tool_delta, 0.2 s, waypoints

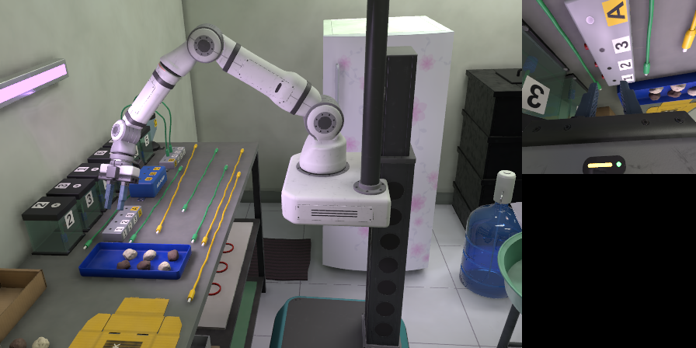R -472 638 1246, -16 83 -53, 96 0 -29, 32. Base. Camera 1518, -2 41 91, 100 5 0

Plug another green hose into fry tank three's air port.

R469483535510491514500 B500500500
